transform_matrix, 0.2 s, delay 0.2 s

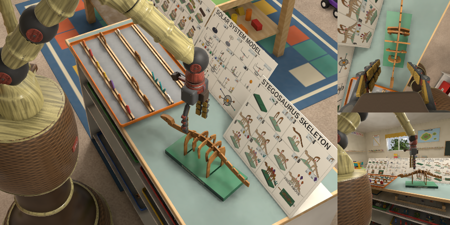R 645 49 199, 1 -2 -100, -47 -88 1, 85. Camera 743 -1068 1466, -11 67 -74, 99 16 -1
matrix: 0.880 -0.474 0.008 0.645 -0.474 -0.880 -0.015 0.049 0.014 0.010 -1.000 0.199; gripper: 0.085

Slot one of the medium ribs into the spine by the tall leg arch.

matrix: 0.978 -0.210 0.001 0.577 -0.210 -0.978 -0.011 0.121 0.003 0.011 -1.000 0.180; gripper: 0.082
